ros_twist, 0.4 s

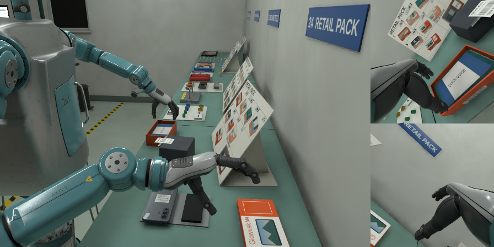R 504 -354 206, 71 -10 -69, 69 -10 72, 96, tips 15 -9 124, 21 102 125, 4 103 125. L 417 430 88, 6 17 -98, -95 30 -1, 80, tips 15 1 124, 21 -94 125, 4 -94 125. Base. Camera 355 -806 537, 12 92 -37, 99 -13 -1

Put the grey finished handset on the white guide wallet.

right_twist: {linear: {x: 0.000, y: 0.000, z: 0.000}, angular: {x: 0.00, y: 0.00, z: 0.00}}
right_gripper: {position: 0.096}
right_thumb: {thumb_x: 0.000, thumb_y: 0.000, thumb_z: 0.000}
right_index: {index_x: 0.000, index_y: 0.000, index_z: 0.000}
right_middle: {middle_x: 0.000, middle_y: 0.000, middle_z: 0.000}
left_twist: {linear: {x: 0.000, y: 0.000, z: 0.087}, angular: {x: 0.00, y: 0.00, z: 0.00}}
left_gripper: {position: 0.080}
left_thumb: {thumb_x: 0.000, thumb_y: 0.000, thumb_z: 0.000}
left_index: {index_x: 0.000, index_y: 0.000, index_z: 0.000}
left_middle: {middle_x: 0.000, middle_y: 0.000, middle_z: 0.000}
cmd_vel: {linear: {x: 0.000, y: 0.000}, angular: {z: 0.000}}
